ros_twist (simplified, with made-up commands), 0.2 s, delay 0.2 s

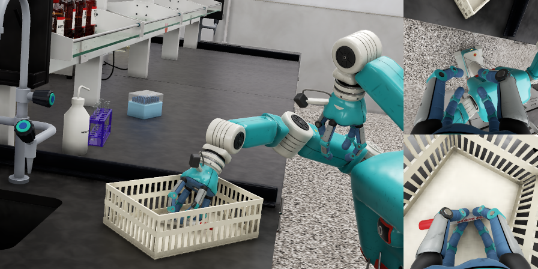R 717 104 22, 49 40 -77, 24 -92 -32, 18, tips 0 -13 122, 14 0 123, 0 18 122, -17 0 122. L 441 228 226, -12 -31 -94, 55 -81 19, 40, tips 0 26 123, 26 0 123, 0 -27 123, -27 0 123. Camera 1018 1421 543, -24 -94 -24, -97 21 11

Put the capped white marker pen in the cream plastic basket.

right_twist: {linear: {x: -0.001, y: -0.001, z: 0.002}, angular: {x: 0.00, y: 0.00, z: 0.00}}
right_gripper: {position: 0.023}
right_thumb: {thumb_x: 0.000, thumb_y: -0.034, thumb_z: 0.010}
right_index: {index_x: 0.043, index_y: 0.000, index_z: 0.017}
right_middle: {middle_x: 0.000, middle_y: 0.045, middle_z: 0.015}
right_ring: {ring_x: -0.042, ring_y: 0.000, ring_z: 0.017}
left_twist: {linear: {x: 0.000, y: 0.000, z: 0.000}, angular: {x: 0.00, y: 0.00, z: 0.00}}
left_gripper: {position: 0.040}
left_thumb: {thumb_x: 0.000, thumb_y: 0.000, thumb_z: 0.000}
left_index: {index_x: 0.000, index_y: 0.000, index_z: 0.000}
left_middle: {middle_x: 0.000, middle_y: 0.000, middle_z: 0.000}
left_ring: {ring_x: 0.000, ring_y: 0.000, ring_z: 0.000}
